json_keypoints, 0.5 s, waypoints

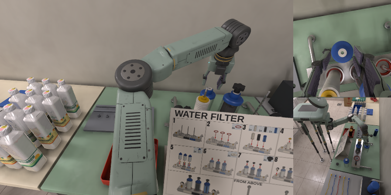R 794 -316 208, 31 -11 -95, -31 -95 1, 54. Base. Camera 243 -1 544, 79 -1 -61, -1 -100 0
{"arm": {"points": [757.1, -302.8, 321.2, 805.5, -280.8, 207.4, 782.7, -350.8, 208.0]}, "base": [0.0, 0.0, 0.000]}

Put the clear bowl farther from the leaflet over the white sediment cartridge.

{"arm": {"points": [757.9, -305.0, 283.6, 808.4, -282.8, 170.8, 785.7, -352.9, 170.9]}, "base": [0.0, -0.1, 0.000]}
